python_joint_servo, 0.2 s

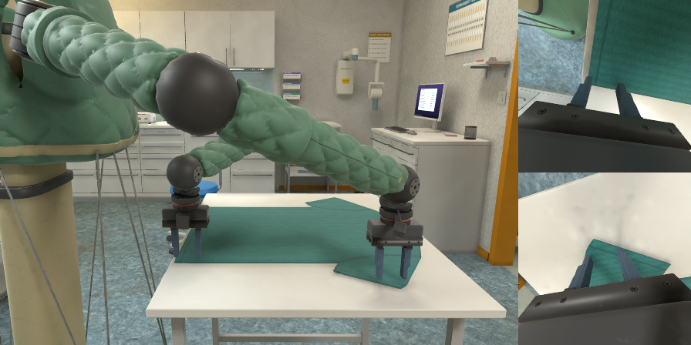R joints 73 45 -98 79 81 -68 -53, 864 -350 826, 1 0 -100, -100 0 -1, 45. L joints 67 1 -110 112 61 -81 26, 378 -236 826, -1 1 -100, 100 -1 -1, 44. Torso joints 807. Base. Camera 561 -1174 1228, 0 98 -20, 100 0 0
right.servo_j([1.271, 0.779, -1.702, 1.382, 1.406, -1.186, -0.916])
right.gripper.move(0.045)
left.servo_j([1.167, 0.021, -1.917, 1.951, 1.061, -1.421, 0.460])
left.gripper.move(0.044)
torso.move(0.807)
base.move(0.000, 0.000, 0.000)

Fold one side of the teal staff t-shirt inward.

right.servo_j([1.268, 0.771, -1.705, 1.371, 1.407, -1.193, -0.918])
left.servo_j([1.170, 0.022, -1.930, 1.949, 1.053, -1.401, 0.466])
